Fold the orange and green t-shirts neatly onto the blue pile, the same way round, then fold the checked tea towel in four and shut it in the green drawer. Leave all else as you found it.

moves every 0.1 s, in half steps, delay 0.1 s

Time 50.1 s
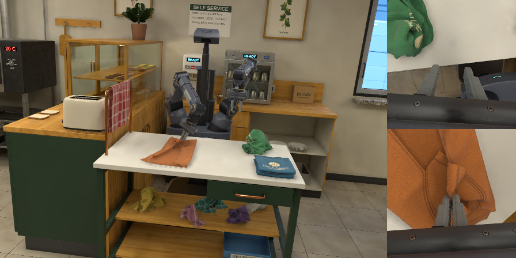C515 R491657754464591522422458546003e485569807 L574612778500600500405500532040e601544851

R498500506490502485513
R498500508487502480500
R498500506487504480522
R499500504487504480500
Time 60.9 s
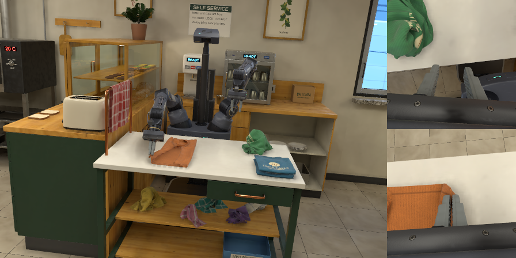C515 R452657682495583445401500510003e457597792 L574612778500600500405500532040e601543851

R519494491494498500500
R522496490494496500500
R524502488494496500500
R526506491493496502500
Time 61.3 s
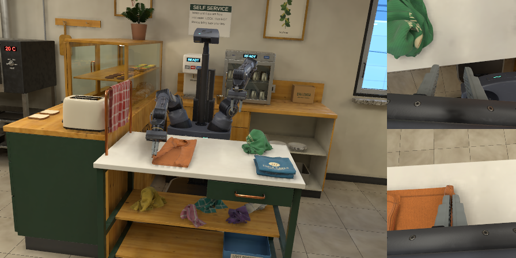C515 R456657679496581442400500508003e459597791 L574612778500600500405500532040e601543851

R524506490493496502500
R519508493494496500500
R516510496
R515510498498498499500
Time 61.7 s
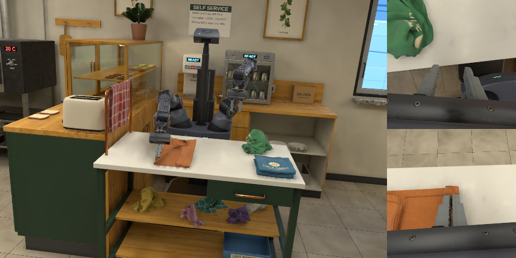C515 R461659677496578438400500506003e461598791 L574612778500600500405500532040e601543851

R513508499498498499500
R506504500
hold
hold
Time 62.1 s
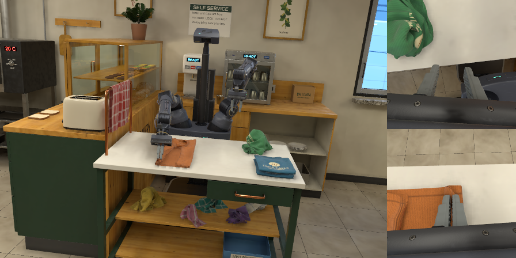C515 R463661676497578437400500505003e462600790 L574612778500600500405500532040e601543851

hold
R508498502
R518498503
R522498502
R518498501500500500505
